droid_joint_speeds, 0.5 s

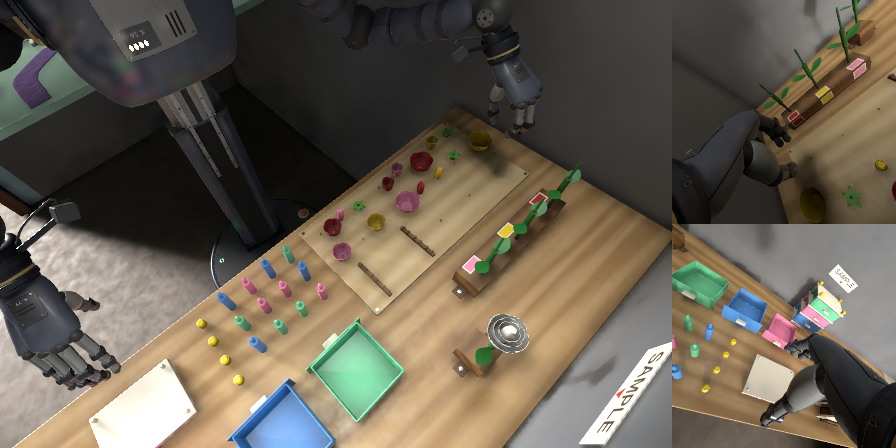R joints 43 82 -63 133 -141 59 -117, 430 -310 214, 0 0 -100, 100 0 0, 96, tips 15 -12 123, 21 106 124, 4 106 125, -13 107 122, -28 104 102. L joints -5 35 33 98 47 -75 -19, 441 543 151, 2 1 -100, -100 -5 -2, 31, tips 14 -24 124, 23 -70 125, 6 -70 126, -10 -40 66, -22 -39 59. Torso joints 819. Base. Camera 772 -32 742, -48 21 -85, 54 84 -10

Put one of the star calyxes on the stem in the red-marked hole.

[0.00, 0.00, 0.00, 0.00, 0.00, 0.00, 0.00, 0.00, 0.000, 0.000, 0.000, 0.000, 0.000, 0.000, 0.000, 0.000, 0.000, 0.000, 0.000, 0.000, 0.000, 0.000, 0.000, -0.52, -0.41, 0.35, 0.26, -0.09, 0.22, -0.01, 0.67, 0.000, 0.000, 0.000, 0.000, 0.000, 0.000, 0.000, 0.000, 0.000, 0.000, 0.000, 0.000, 0.000, 0.000, 0.000, 0.001, 0.000, 0.000, 0.000]
